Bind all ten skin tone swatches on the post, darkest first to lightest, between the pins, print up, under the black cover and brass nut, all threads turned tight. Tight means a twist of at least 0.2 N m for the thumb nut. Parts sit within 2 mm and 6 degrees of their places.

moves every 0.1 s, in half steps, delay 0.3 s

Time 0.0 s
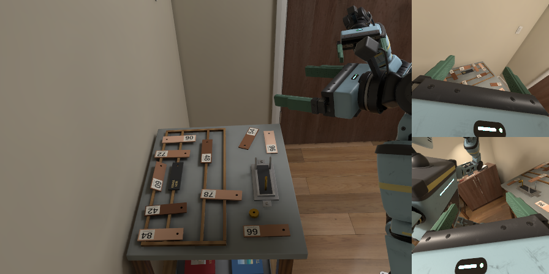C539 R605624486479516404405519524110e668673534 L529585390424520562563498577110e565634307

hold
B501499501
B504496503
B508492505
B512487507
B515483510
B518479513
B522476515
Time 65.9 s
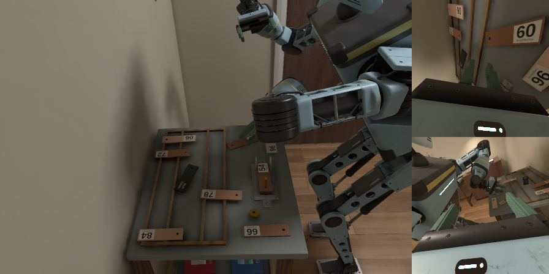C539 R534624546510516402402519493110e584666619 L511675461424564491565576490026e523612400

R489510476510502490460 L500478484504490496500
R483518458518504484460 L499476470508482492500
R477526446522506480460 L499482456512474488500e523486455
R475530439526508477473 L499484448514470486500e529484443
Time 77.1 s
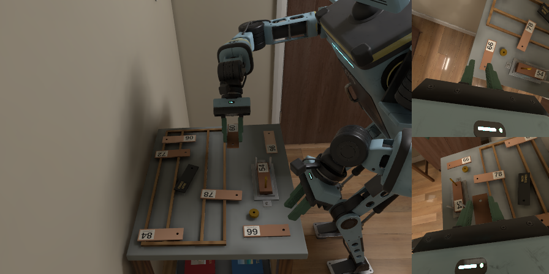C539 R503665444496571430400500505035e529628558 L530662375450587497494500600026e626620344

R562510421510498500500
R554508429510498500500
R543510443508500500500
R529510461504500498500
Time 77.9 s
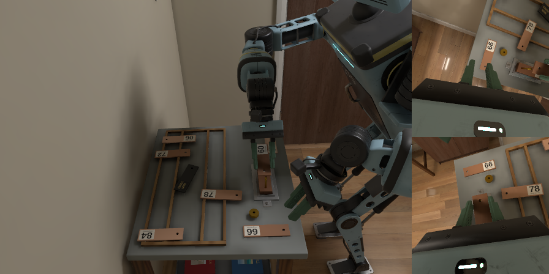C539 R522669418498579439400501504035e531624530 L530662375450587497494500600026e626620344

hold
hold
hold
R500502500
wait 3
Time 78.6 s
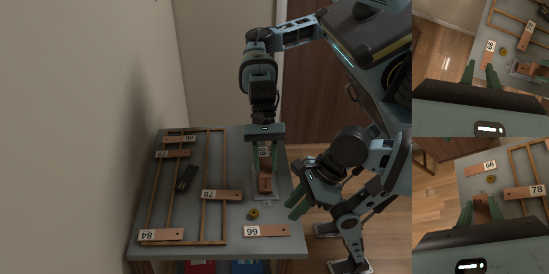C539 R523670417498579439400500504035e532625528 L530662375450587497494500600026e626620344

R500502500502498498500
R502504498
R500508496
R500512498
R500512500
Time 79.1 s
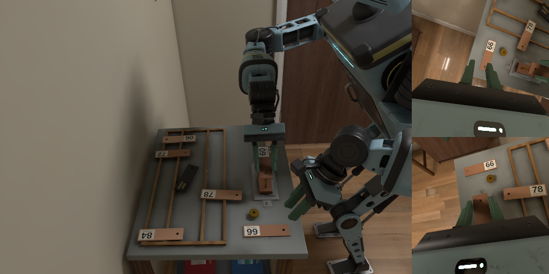C539 R523671417499579439400501503035e532625528 L530662375450587497494500600026e626620344

R500510500
R500510498
R500512498
R500512500
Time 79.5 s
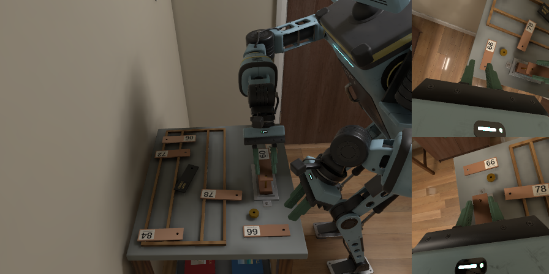C539 R523673417499580439400501503035e532626527 L530662375450587497494500600026e626620344

R500512500496500500500
R500510500492500500500
R500508500488500500500
R500508502486500500500
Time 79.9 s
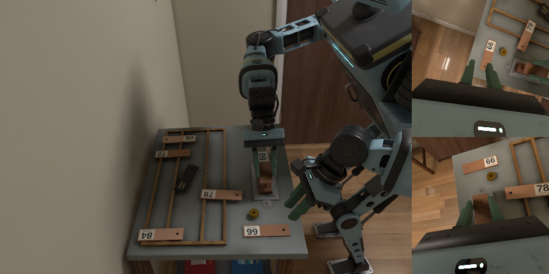C539 R523675417499580439400501503035e532627527 L530662375450587497494500600026e626620344

R498510502486500500500
R500510500490500500500
R500510500
R500512500
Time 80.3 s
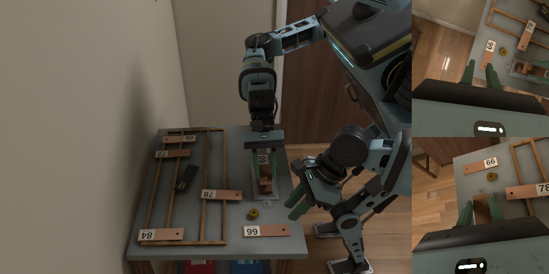C539 R523677417499575433400501503035e532631531 L530662375450587497494500600026e626620344

R500512500
R500512500
R500512500
R500512500
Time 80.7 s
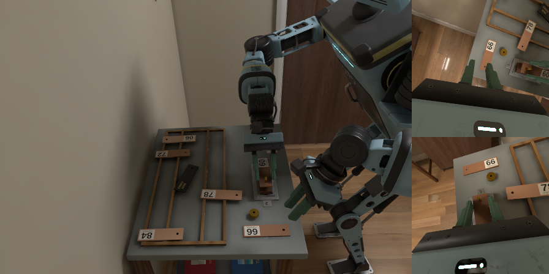C539 R523679417499571430400501503035e532634532 L530662375450587497494500600026e626620344

R500512500
R500512500
R500508500
R500504502
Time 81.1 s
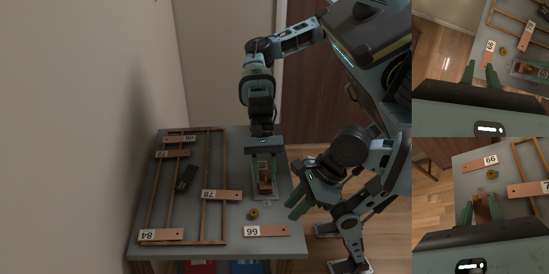C539 R523682417499571430400501503035e532636532 L530662375450587497494500600026e626620344

hold
hold
R500500500500500500500
hold
hold
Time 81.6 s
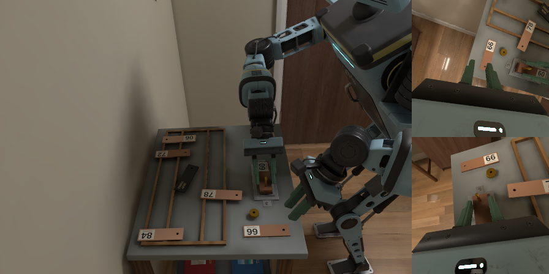C539 R523683417499571430400501503035e532636532 L530662375450587497494500600026e626620344

hold
R500500500500500500511 L500500500500500500520
hold
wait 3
R498488500
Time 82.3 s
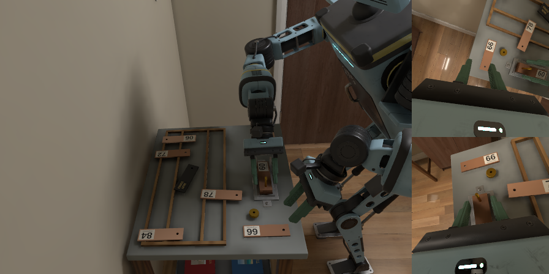C539 R523683417499571430400501503046e532636532 L530662375450587497494500600046e626620344

R496474502500502500500
R484450510500508500500 L498508504500502504500
R466430523500516500500 L494522508500504510500
R445436535498524500500 L486544514498506518500
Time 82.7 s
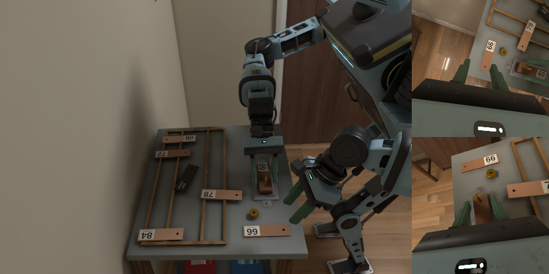C539 R523681417499571430400501503046e532636532 L530662375450587497494500600046e626620344

R425458548498532500500 L480562518499508526500
R415478556498538500500 L480566522501510528500
R413484556498538500500 L484558522501510524500
R413486556498538500500 L488544516500508520500
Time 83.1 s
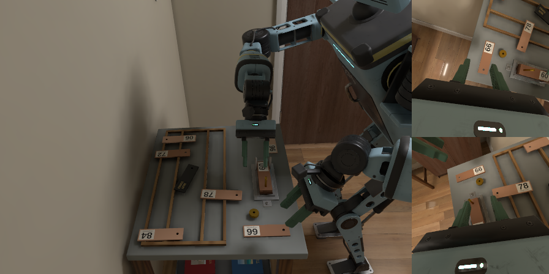C539 R514669423488571430401501517046e530629537 L528669377442581498498501600046e628621344

R415486558498538502500e497488534 L492530512502504514500
R415486558498538502500e497484528 L498516506502502508500
R415488558498538502500 L500506502
R425490552498534502500 L500502500
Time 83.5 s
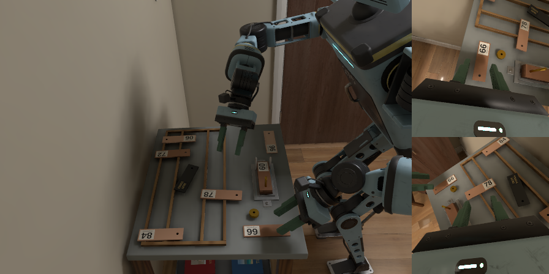C539 R497666433471570434409501541046e528626546 L525679381430572502503500600046e628621344

R437490543498528502500
R453492533500522500500
R468494523500516500500
R484496510
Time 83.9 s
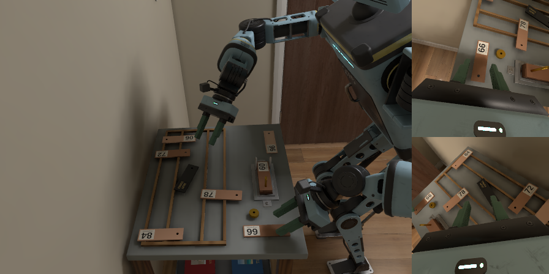C539 R478663447452568445425501566046e528624551 L524681382428569503504500600046e628622344

R494500504
hold
hold
R500500500
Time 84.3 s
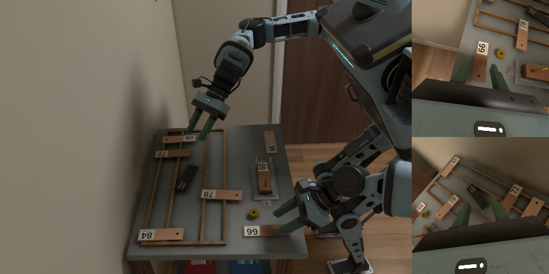C539 R472662451447568449432501573046e528624552 L524681382428569503504500600046e628622344

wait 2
L500516504
L500530506500498500500
L500534504
L500528502
L502516502
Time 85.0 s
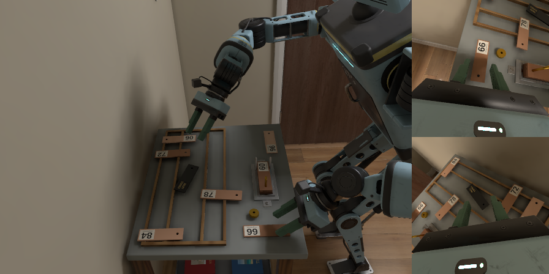C539 R472662451447568449432500573046e528624552 L524684382428569503504500600046e628622344

hold
L500500500
hold
hold
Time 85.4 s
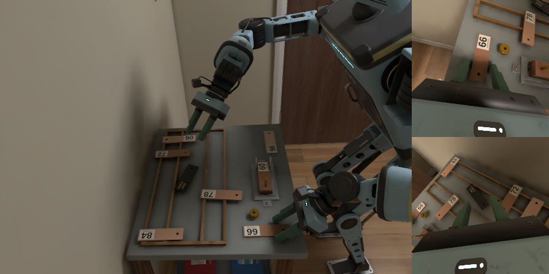C539 R472662451447568449432500573046e528624552 L524688383428569503503500600046e625622344

L500500500500500500460
L500500500500500500460
L500500500500500500461
hold
L500498500
L500484502500504500500
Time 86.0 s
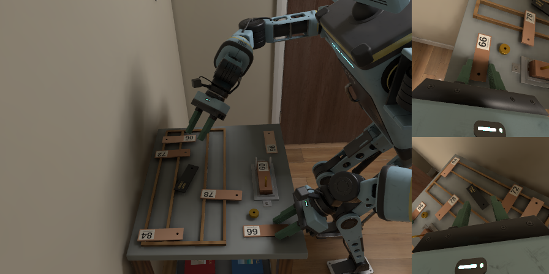C539 R472662451447568449431500573046e528624552 L524688383428569503503500600035e625622344

L500470506500510500500
L502466512500520498500
L502466520500530500500
L502466522500536500500
L504468522500538500500e518500504
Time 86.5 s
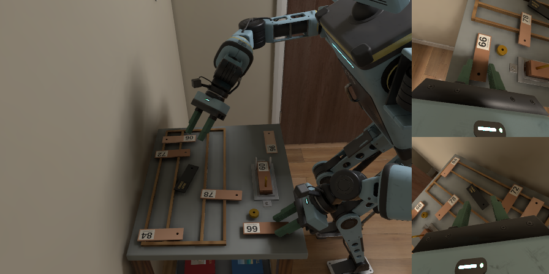C539 R472662451447568449431500573046e528624552 L524685383428569505507500600035e627622344

L505468524500538502500
L507468524500538502500
L507474524500538500500
L507476524500540500500
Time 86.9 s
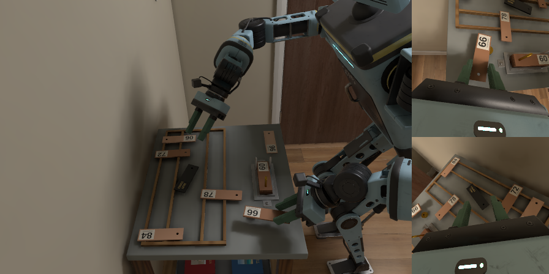C539 R472662451447568449431500573046e528624552 L525678388432570522531500595035e630621344

L507478524500540500500
L508480522500538500500
L508486522502538500500
L508488522502540500500
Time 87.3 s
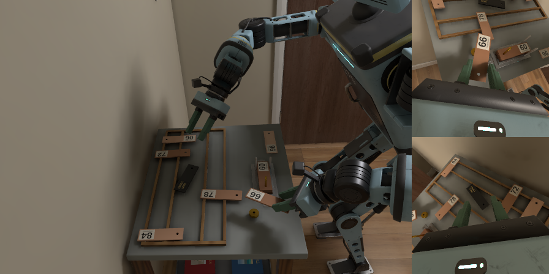C539 R472662451447568449431500573046e528624552 L527672393441570540557500582035e630620344

L508488522500538500500
L508490522500538500500
L508492520500538500500
L510494520500538500500
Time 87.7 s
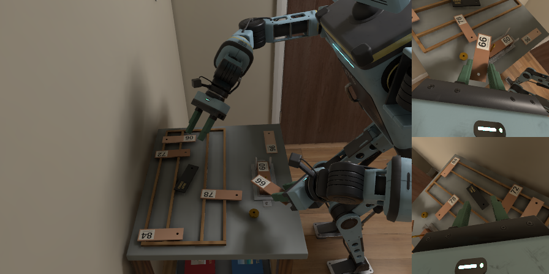C539 R472662451447568449432500573046e528624552 L529669397455569556578500563035e626620344

L510496520500538500500
L510498518500538500500
L508498518500538500500
L508498518500536500500
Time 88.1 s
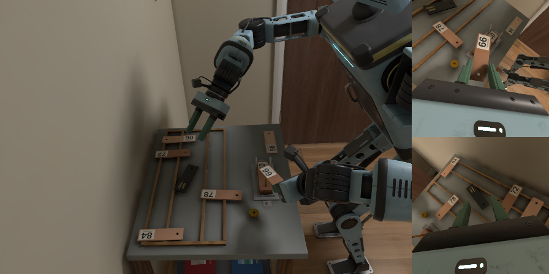C539 R472662451447568449432500573046e528624552 L531667402472569567592500538035e619619343

L508498514500532500500
L508500512500526500500
L506500508500518500500
L504500506500512500500
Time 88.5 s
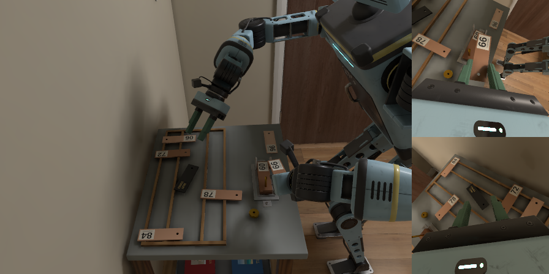C539 R472662451447568449432500573046e528624552 L533666406492569572599500511035e610619344

hold
L500500500500502500500
L500500500
hold
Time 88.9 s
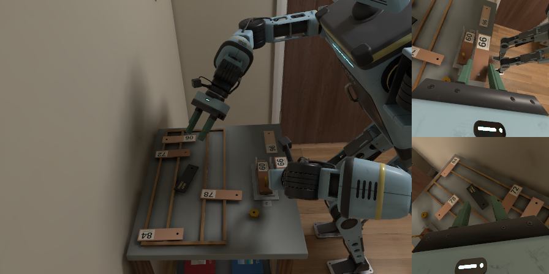C539 R472662451447568449432500573046e528624552 L534666408503569572600500496035e605619344

hold
L492502508502500500500e486494500
L482504520504502500500e474492505
L469504533508502500500
L461506543512502498500
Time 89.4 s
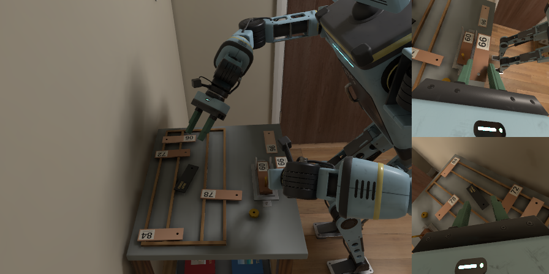C539 R472662451447568449431500573046e528624552 L534666408503569572600500495035e605619344

L459508543512500500500
L465510539510500500500
L477510527506500500500
L486508514504500500500
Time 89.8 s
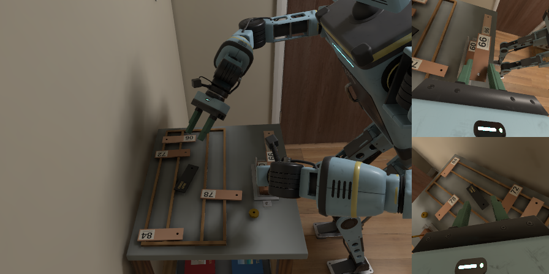C539 R472662451447568449432500573046e528624552 L527667416505564577600500493035e596618346

L494506506
L498506502
hold
hold
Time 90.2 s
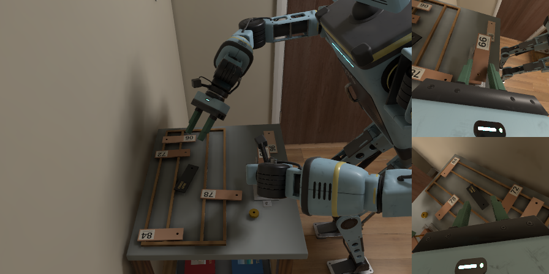C539 R472662451447568449432500573046e528624552 L523669420506560580600500493035e589619348

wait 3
L502500500
L502504500
L502508500
L502510500
L500510500
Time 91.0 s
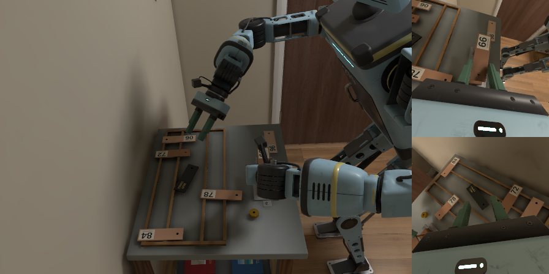C539 R472662451447568449431500573046e528624552 L523670421505560580600500493035e589619349

L500512500
L500512498
L500512498
L500512500
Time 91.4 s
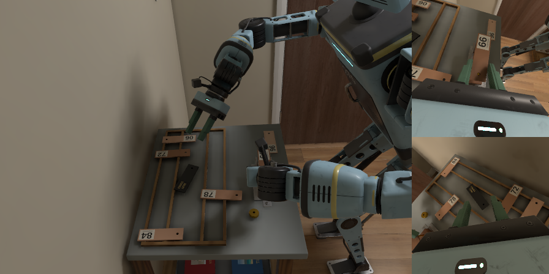C539 R472662451447568449431500573046e528624552 L523672421505560580600500493035e589620349

L500512500496500500500
L500512500488502500500
L500514502482502500500
L500514502482500500500
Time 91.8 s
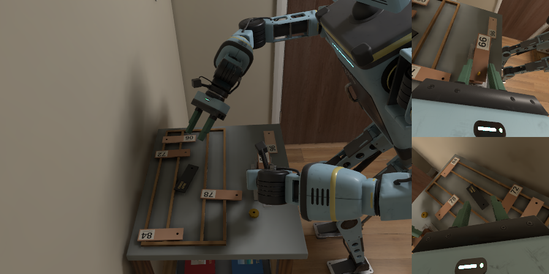C539 R472662451447568449432500573046e528624552 L523674421505560580600500493035e589621349

L502512500490500500500e494490502
L500510500
L500512500
L502512500
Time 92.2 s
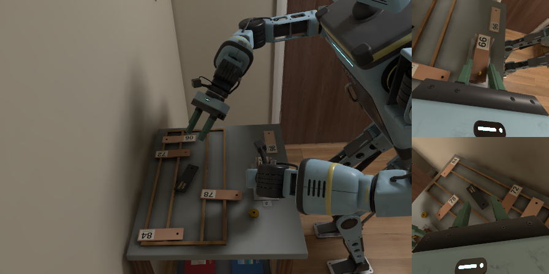C539 R472662451447568449432500573046e528624552 L523677421505568573600499493035e587620349

L502512500
L502512500
L500512500
L500510500
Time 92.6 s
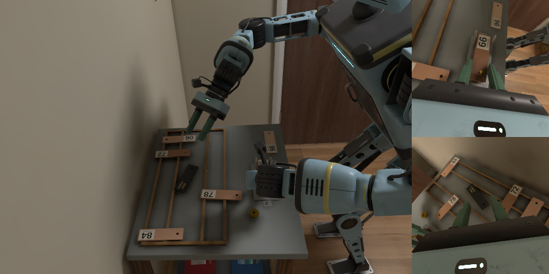C539 R472662451447568449431500573046e528624552 L523680421505569572600499493035e586619350

L500500500
hold
hold
hold
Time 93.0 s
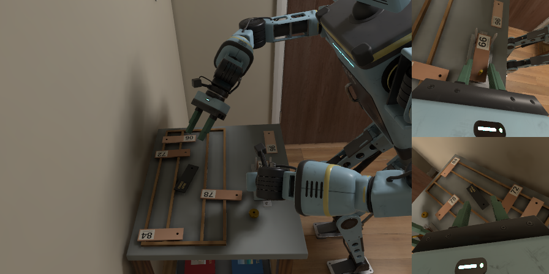C539 R472662451446568449431500573046e528624552 L523681421505569572600500493035e586620350

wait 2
R498492510500504500500 L502500500498500500511
R497484526500510500500 L500498500
R495484554500518502500 L500482502
R494494576498526502500 L494466504500496500500
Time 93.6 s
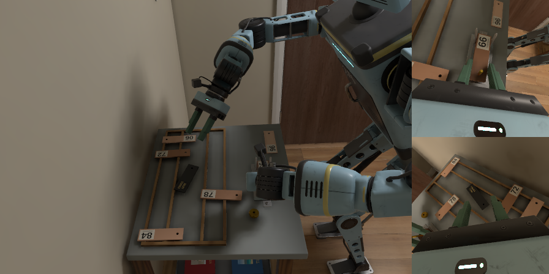C539 R472662451447568449431500573046e528624552 L523681421505569572600499493035e586620350

R492500592498532502500 L476458517500486500500
R490504596500536500500e507500558 L457458529502474500500
R490504598500536502500e509498556 L447476537502466500500
R490504598500536502500e511500554 L443496537500462500500
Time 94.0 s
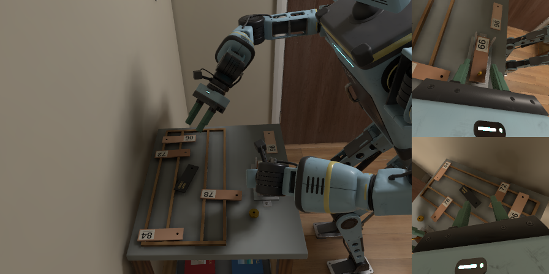C539 R471659459441567455439500579046e528623560 L523678421505570571600499494046e587619349

R492506600500536502500e513502554 L443506539500462502500
R492504600500536502500 L441508539502462502500
R492504596500534502500 L441508537500460502500
R492502590500532502500 L441506535500460502500
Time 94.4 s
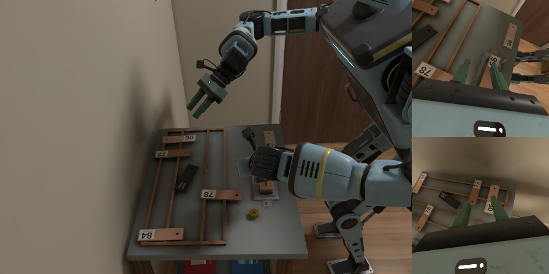C539 R469660483429565473465500594046e530623572 L512672428488569571598499517046e583617351

R496504580500528502500 L443506535500460502500e453464531
R497504564502524500500e508500520 L443508535500462500500e445450541
R497502544502516500500e504496514 L449504531500466502500e445448543
R497502526500510500500e502496510 L457506525500470500500e455466539
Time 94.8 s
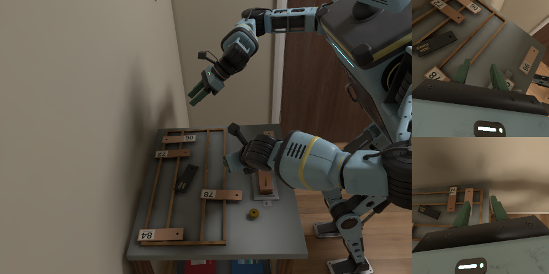C539 R468660504423564491489501599046e534624582 L499674437468569565589500545046e575614355

R498500516500506500500 L461504525500472500500e465492531
R500500508e500498500 L457506529500470500500e465526527
Re500502500 L449508531500466502500e465544531
R500500500500500500500 L443508533502460502500e457546539
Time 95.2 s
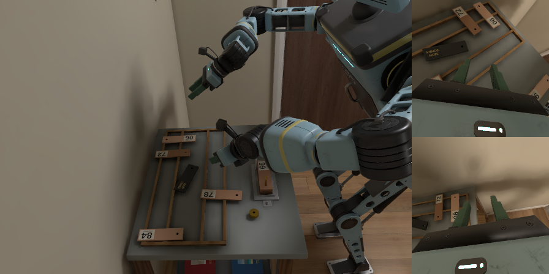C539 R467661514423563502502500600046e535624587 L489675444452569555575500566046e564605364

L443504533502460502500
L445506533500460502500
L445504533500460502500
L447506533500460502500
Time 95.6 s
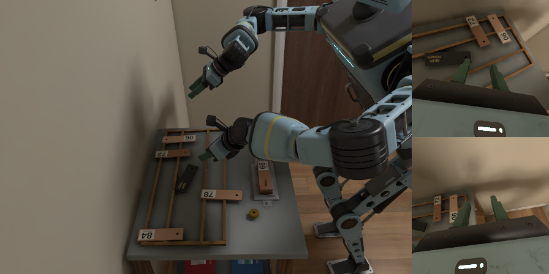C539 R467660515423563503504500600046e535624587 L478677450440568542557500582046e556612371

L449506531500462502500e458514573
L457506527500468500500e463510569
L464504521500474500500
L474506517500480500500
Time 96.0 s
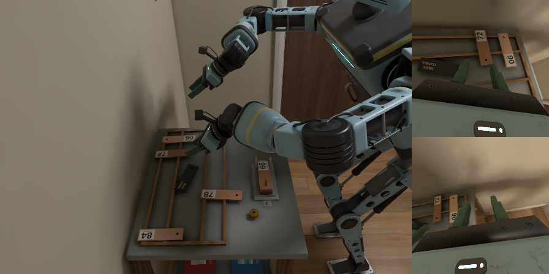C539 R467660515423563503504500600046e535624587 L466678458430567523531500595046e546619384

L482500512500486502500
L492500506
L498500500498498500500
hold
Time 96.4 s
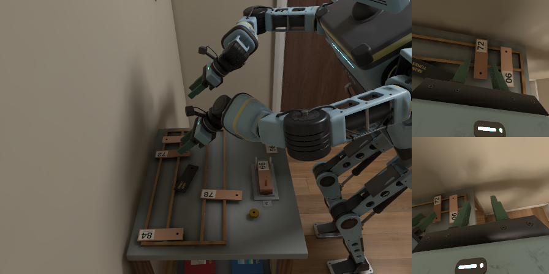C539 R467661515423563503504500600046e535624587 L458679463427567509511500599046e540621397

L500500500500500500500
hold
hold
hold
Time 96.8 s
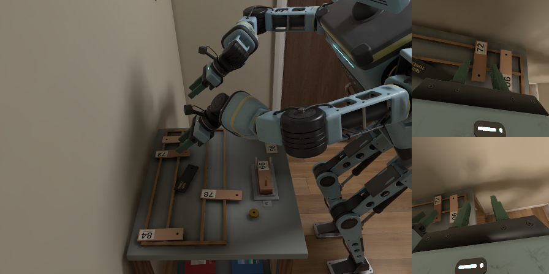C539 R467661515423563503504500600046e535624587 L457679463426567506508500600046e539622399

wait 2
L498506502500496500500
L498512502500492500500
L498522504500492500500
L498530502500492500500
L500528502500494500500
L500520502
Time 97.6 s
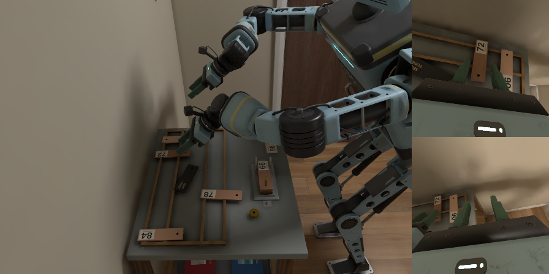C539 R467661515423563503504500600046e535624587 L457681464426567504505500600046e539623400

L500510500
hold
hold
hold
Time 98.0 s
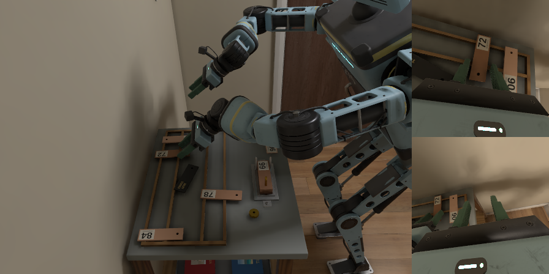C539 R467661515423563503504500600046e535624587 L457686464426567501501500600046e539626403

hold
L500500500500500500460
L500500500500500500460
L500500500500500500460
L500500500500500500490
L502492498500502500490
L508478494500506500490
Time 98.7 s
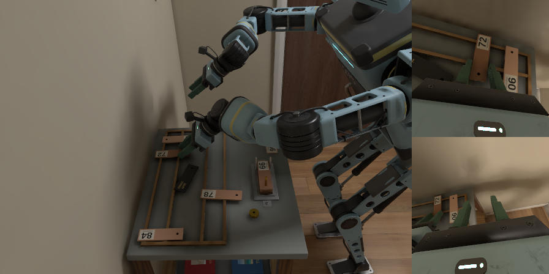C539 R467661515423563503504500600046e535624587 L457686464426567501501500600036e539627403

L520468486500516502500e513472458
L536466477500526502500e525466433
L547470469500534502500e536470417
L551474465502538502500e546474411
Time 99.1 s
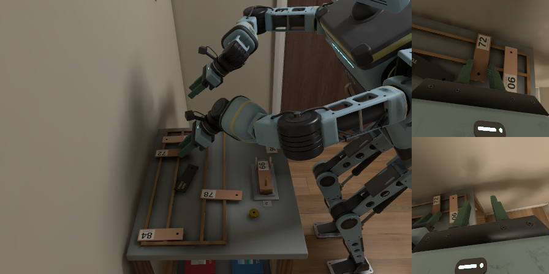C539 R467661515423563503504500600046e535624587 L457684463426567502503500600035e539625401

L551474465502540502500
L551474465502540502500
L553476467502540502500
L555478465502540502500
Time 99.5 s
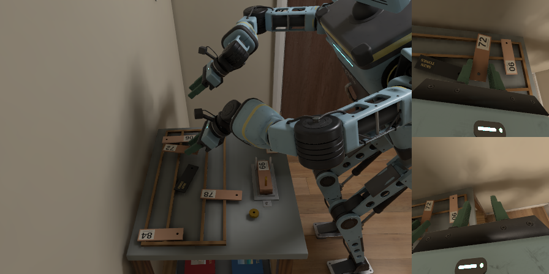C539 R467661515423563503504500600046e535624587 L466677457427566520526500597035e546619385

L553480465500540500500e551450451
Re500500500 L553482465500540500500e547436465
R500500500 L547484469502534502500
L535488475502526502500e530454485
